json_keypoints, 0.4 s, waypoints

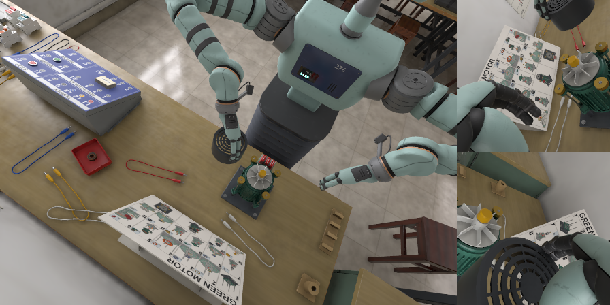R 421 -133 1068, 0 0 -100, 70 71 0, 81, tips 12 -21 98, 18 96 100, 4 95 103. L 377 187 1102, 0 0 -100, -72 70 0, 50, tips 12 -8 104, 20 -70 105, 5 -71 105. Base. Camera 748 -42 1659, -44 -12 -89, -52 84 15
{"right": {"points": [421.4, -132.9, 1188.4, 385.5, -168.9, 1068.7, 456.2, -97.3, 1068.2], "thumb": [12.3, -20.5, 98.1], "index": [18.4, 96.2, 100.0], "middle": [3.8, 94.7, 103.1]}, "left": {"points": [376.7, 187.0, 1221.8, 351.6, 211.1, 1101.8, 401.7, 162.2, 1101.9], "thumb": [12.4, -7.9, 104.2], "index": [19.6, -70.4, 105.5], "middle": [5.5, -70.7, 105.0]}, "base": [0.0, 0.0, 0.000]}

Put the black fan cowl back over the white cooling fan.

{"right": {"points": [419.2, -43.2, 1190.4, 383.7, -78.7, 1070.4, 454.2, -7.0, 1070.4], "thumb": [12.2, -14.5, 100.1], "index": [16.4, 82.2, 104.0], "middle": [4.2, 84.4, 105.0]}, "left": {"points": [376.6, 187.3, 1221.8, 351.3, 211.7, 1101.7, 401.7, 162.5, 1101.8], "thumb": [12.9, -7.5, 104.1], "index": [19.4, -70.6, 105.1], "middle": [5.5, -71.4, 105.0]}}
